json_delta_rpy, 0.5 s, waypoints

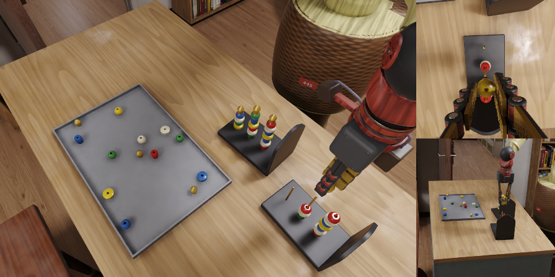R 623 155 205, 0 0 -100, -94 34 0, 25. Base. Camera 920 93 668, -46 -31 -83, -55 84 0

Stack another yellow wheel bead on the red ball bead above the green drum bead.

{"arm": {"position": {"x": 1.0, "y": -0.3, "z": -52.4}, "rotation": {"roll": 0.2, "pitch": 0.1, "yaw": -0.3}, "grip": 0.16}, "base": {"forward": 0.0, "left": -0.7, "turn_left": 0.0}}
